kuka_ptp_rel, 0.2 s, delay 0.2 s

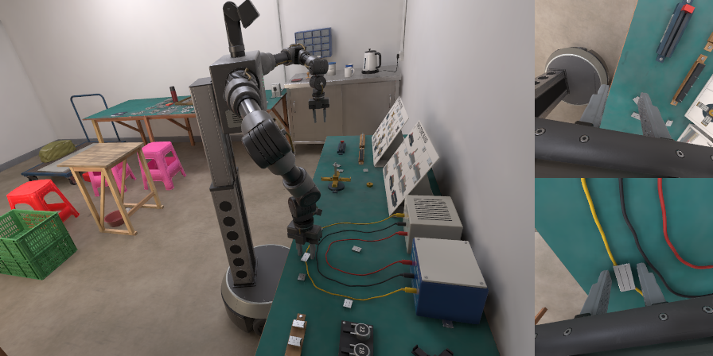R joints 63 76 -126 109 -30 -23 -131, 240 -508 19, 0 0 -100, 89 -46 0, 37. L joints 93 53 -107 126 -77 -7 62, 408 330 231, 0 0 -100, 98 -17 1, 42. Torso joints 881. Base. Camera 218 -1349 780, -8 88 -46, 99 2 -13

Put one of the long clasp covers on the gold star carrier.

R: PTP_REL {A1 -0.03, A2 -0.03, A3 0.00, A4 -0.06, A5 0.01, A6 0.04, A7 -0.01}
R: GRIP(0.0)
L: PTP_REL {A1 0.01, A2 0.02, A3 0.00, A4 0.06, A5 -0.01, A6 -0.01, A7 0.04}
